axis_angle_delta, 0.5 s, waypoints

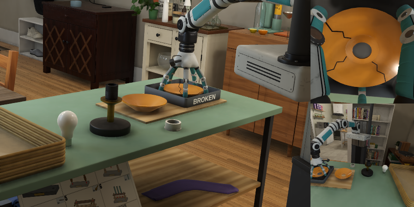R 780 57 46, 0 0 -100, 94 -35 0, 158, tips 0 -93 145, 88 -30 145, 54 73 146, -53 73 147, -86 -29 146. Camera -991 922 554, 88 -37 -28, -37 -93 7

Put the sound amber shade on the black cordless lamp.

position: -2.6 4.8 5.9; gripper: 15.8; thumb: 0.0 -0.2 -0.1; index: 0.2 0.1 -0.1; middle: 0.3 0.4 -0.2; ring: -0.3 0.4 -0.3; little: -0.5 -0.1 -0.2
